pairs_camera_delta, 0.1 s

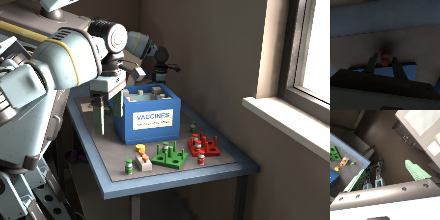R -138 25 1018, -3 93 36, -27 34 -90, 110. L -24 -73 2048, -3 93 36, 1 36 -93, 40. Base. Camera 715, 3 -93 -36

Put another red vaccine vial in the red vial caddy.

R: position x=+0 y=+0 z=+0 | L: position x=+0 y=+0 z=+0 grip=-23 | base forward=+0 left=+0 turn_left=+0.0
